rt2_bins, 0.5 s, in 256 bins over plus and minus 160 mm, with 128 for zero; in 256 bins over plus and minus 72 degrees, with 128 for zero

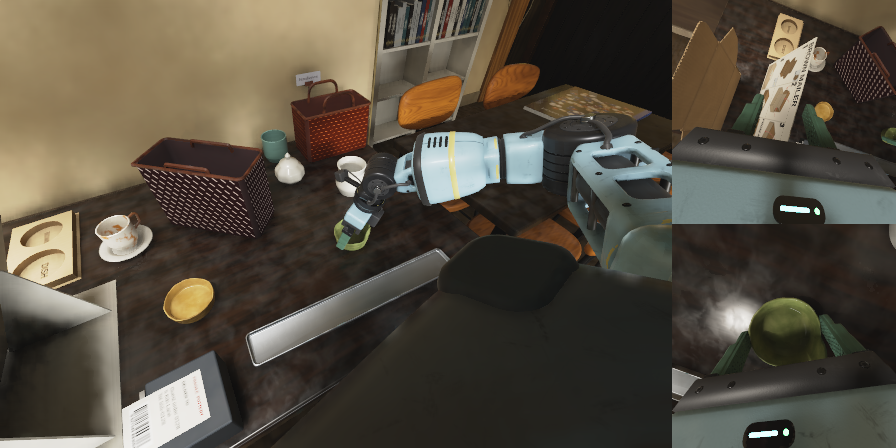R 537 -402 33, 28 9 -95, 35 -94 1, 94. L 551 243 423, 63 -4 -77, -8 -100 -1, 55. Base. Head -40 47. Camera 186 -52 580, 52 -45 -73, -65 -76 0

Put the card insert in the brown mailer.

0 128 128 137 128 128 128 64 128 128 128 128 128 128 127 128 128 128 128 128
